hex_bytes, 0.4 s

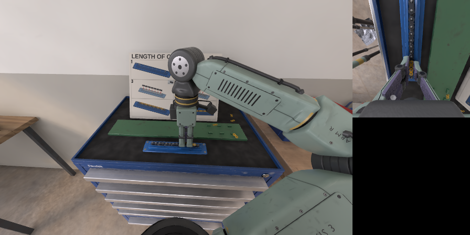R 33 312 279, 3 100 -6, 6 6 100, 9. Base. Head -1 37. Camera 353, 0 60 80, 100 0 0

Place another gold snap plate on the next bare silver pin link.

80180281A800800800FFF800800800800800
